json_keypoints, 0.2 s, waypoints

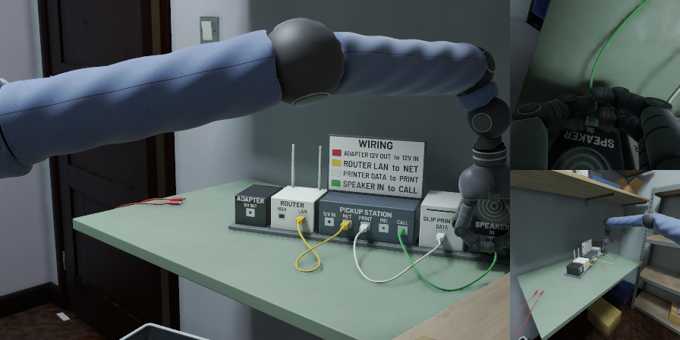R 1027 -539 41, 16 0 -99, -60 80 -9, 0, tips 0 -11 158, 15 4 159, -15 11 161. Base. Camera -66 -1240 474, 58 78 -22, 80 -60 0
{"arm": {"points": [1008.2, -539.3, 159.4, 1033.0, -547.1, 41.8, 1021.1, -531.2, 40.0], "thumb": [0.0, -10.9, 158.4], "index": [15.2, 4.4, 159.5], "middle": [-15.2, 11.2, 160.6]}, "base": [0.0, 0.0, 0.000]}

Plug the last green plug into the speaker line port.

{"arm": {"points": [1015.4, -532.7, 159.3, 1040.7, -540.4, 41.9, 1028.5, -524.3, 39.9], "thumb": [0.0, -6.2, 155.7], "index": [15.2, 1.6, 157.9], "middle": [-15.2, 4.9, 157.7]}, "base": [-0.1, 0.0, 0.000]}
